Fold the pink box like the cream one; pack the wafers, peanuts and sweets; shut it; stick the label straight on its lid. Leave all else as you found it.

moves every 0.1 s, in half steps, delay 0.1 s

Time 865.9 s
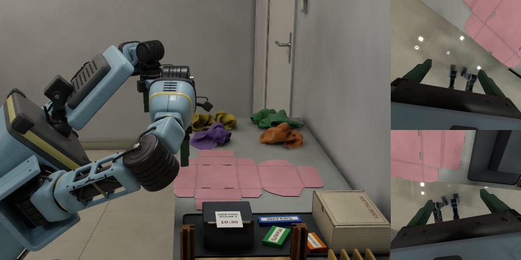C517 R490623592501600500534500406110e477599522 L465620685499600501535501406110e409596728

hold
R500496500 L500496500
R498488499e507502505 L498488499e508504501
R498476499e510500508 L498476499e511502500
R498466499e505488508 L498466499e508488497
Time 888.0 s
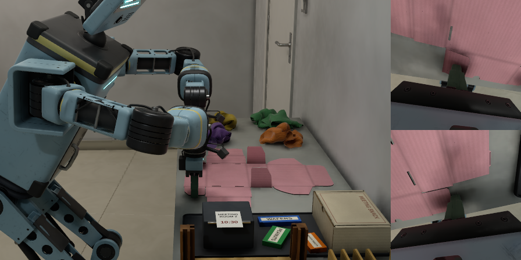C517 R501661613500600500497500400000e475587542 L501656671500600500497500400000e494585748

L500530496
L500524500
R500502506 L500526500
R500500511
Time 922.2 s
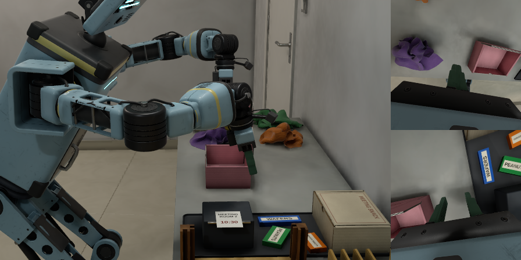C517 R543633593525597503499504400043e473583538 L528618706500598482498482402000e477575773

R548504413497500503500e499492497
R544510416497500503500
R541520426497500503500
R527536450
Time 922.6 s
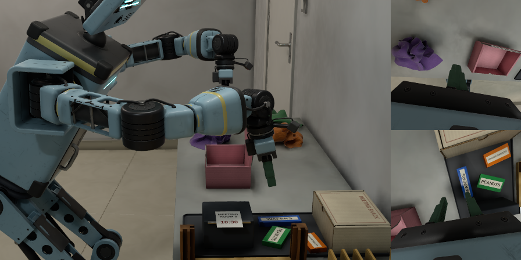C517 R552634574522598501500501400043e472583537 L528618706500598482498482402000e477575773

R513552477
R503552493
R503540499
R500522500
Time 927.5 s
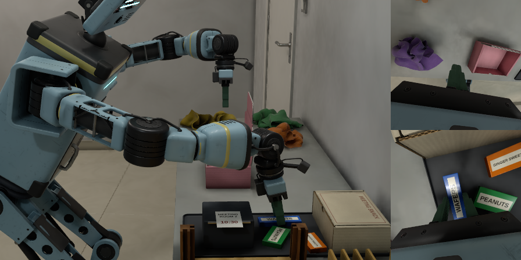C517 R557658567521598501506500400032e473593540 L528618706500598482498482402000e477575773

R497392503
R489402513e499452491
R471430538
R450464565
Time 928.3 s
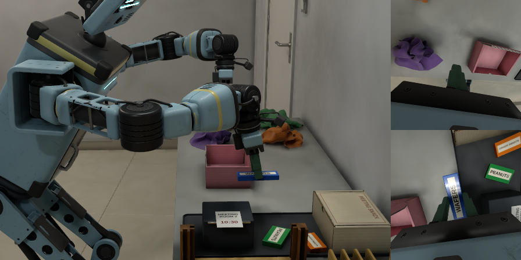C517 R542633587521598502504501400032e471582536 L528618706500598482498482402000e477575773

R435500582502502501500e510494512
R436498585e516498521
R436500585502502501500e520502527
R439500584e521500529
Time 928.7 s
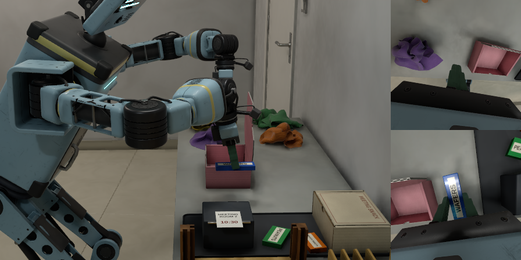C517 R530633603521598502503502400032e473582539 L528618706500598482498482402000e477575773

R448502587502502501500
R465500594502502501500
R490502599
R512500603502502501500
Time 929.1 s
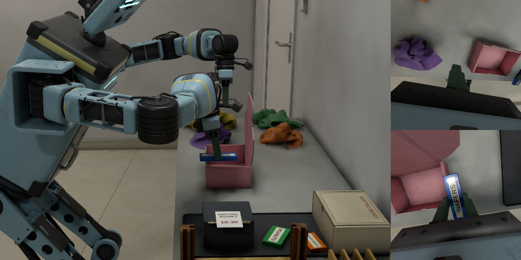C517 R519633625521598503501503400032e480583548 L528618706500598482498482402000e477575773

R523500603e538496598
R526500602502502501500e531494599
R526500602503502499500e523496596
R524504601503502499500e516500598
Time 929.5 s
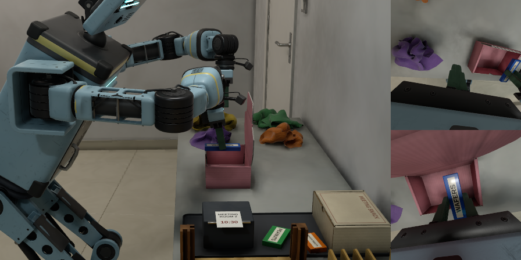C517 R524633647520598504500504400032e488582569 L528618706500598482498482402000e477575773

R522520594
R519540580
R512566547503500499500
R504580517
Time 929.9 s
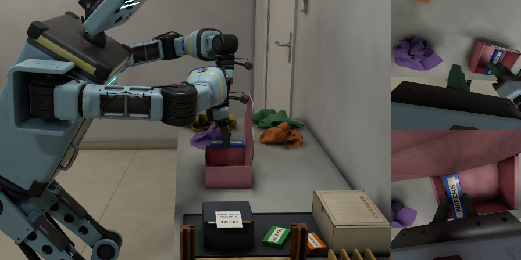C517 R528639666520598504499505400032e491585589 L528618706500598482498482402000e477575773

R501580498e497536503
R501568496e497530503 L500500500
R501552498
R500538500500500500507
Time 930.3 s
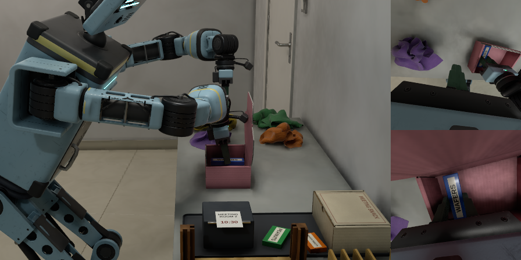C517 R528655667521598505499505400032e490593592 L528618706500598482498482402000e477575773

R500520500
hold
hold
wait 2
R500452500
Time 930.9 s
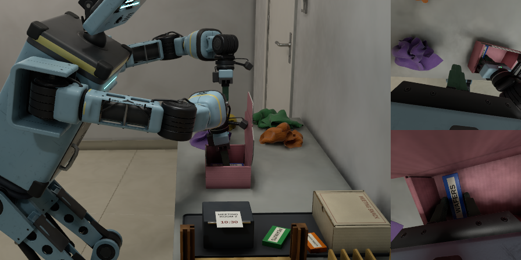C517 R528659667521598505499506400039e489596592 L528618706500598482498482402000e477575773

R501406498500500500525
R500390489500498500500e508438484
R502402473498494499500
R505430442498484499500
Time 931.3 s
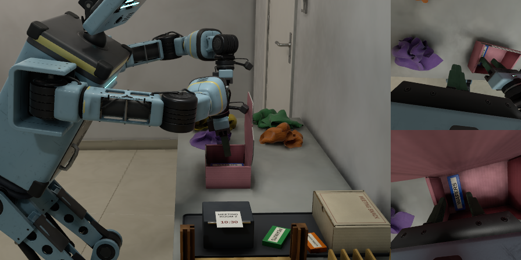C517 R528643666521598505499506400056e490588590 L528618706500598482498482402000e477575773

R506466410500476500500
R508488394500472500500
R507496391497470501500e479494396
R507500391497470501500e473492400
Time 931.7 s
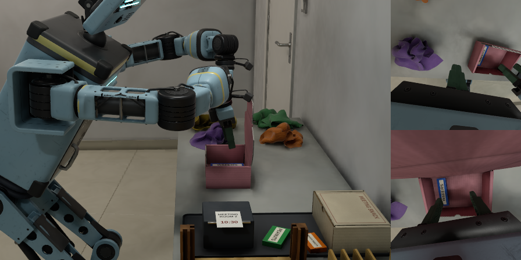C517 R530633649521598508515505401064e489583573 L528618706500598482498482402000e477575773

R509500392498472499500
R509500392500472500500
R509500392500472500500
R515500392498472499500
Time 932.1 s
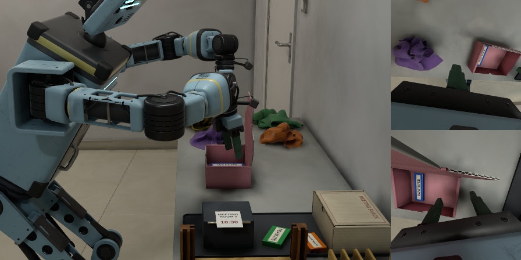C517 R531633625519598511536504407064e482583552 L528618706500598482498482402000e477575773

R521500394498470499500e459496438
R524502396498470499500e462496447
R529502395498472499500e464500454
R531504396500472500500e472504466
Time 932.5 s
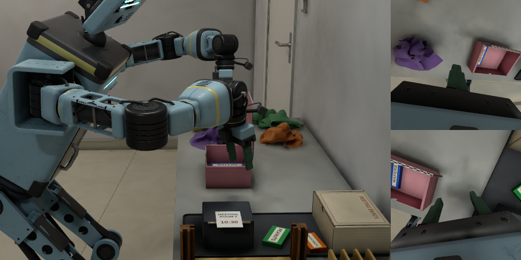C517 R534633605517598514553503415064e473583538 L528618706500598482498482402000e477575773

R532502397500470500500e475500471
R532502397498470499500e479496477
R532502397499470497500
R532502397499470497500
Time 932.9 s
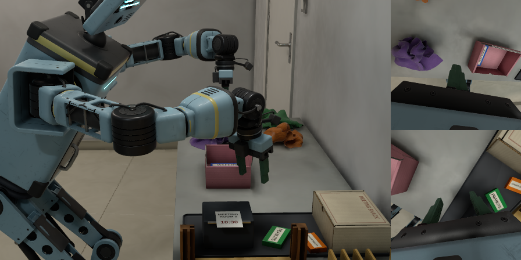C517 R542633579513598517572502431064e467583531 L528618706500598482498482402000e477575773

R531502396498470499500
R530504398496472499500
R529512406499474497500
R523534434499480497500
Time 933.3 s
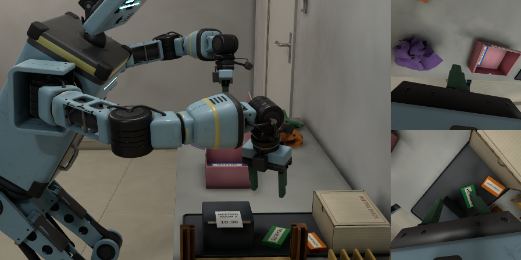C517 R548634556510598518585501448064e467584531 L528618706500598482498482402000e477575773

R513554464498488499500
R506556485e505516508
R503544497
R500524500
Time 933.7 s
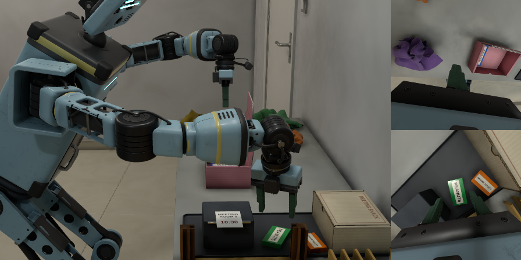C517 R551644546508598519590501457064e469587534 L528618706500598482498482402000e477575773

hold
hold
hold
hold
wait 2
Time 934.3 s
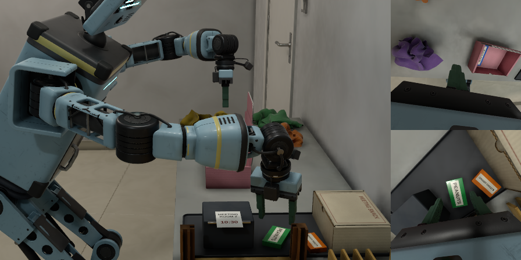C517 R551647546509598519590500457064e469588534 L528618706500598482498482402000e477575773

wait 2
R501526498
R500550496
R500550496
R501530498
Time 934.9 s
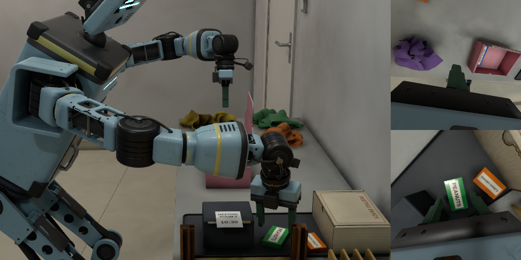C517 R551653546508598519590500457064e469591535 L528618706500598482498482402000e477575773

R501520503
R499518502
R500512500
hold
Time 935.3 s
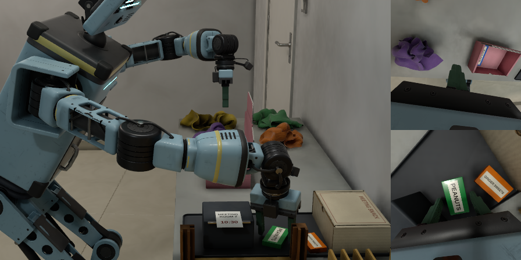C517 R551657546509598519590500457064e469594536 L528618706500598482498482402000e477575773

hold
R500500500500500500497
hold
R500500500500500500497
R500500500500500500497
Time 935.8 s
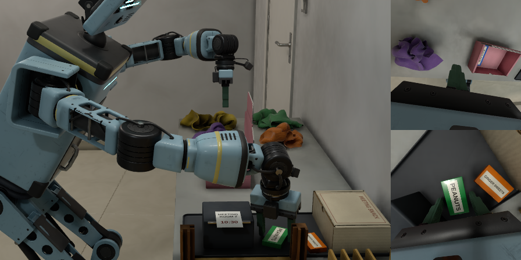C517 R551658546509598519590500457061e470594536 L528618706500598482498482402000e477575773

hold
R500500500500500500497
hold
R500500500500500500497
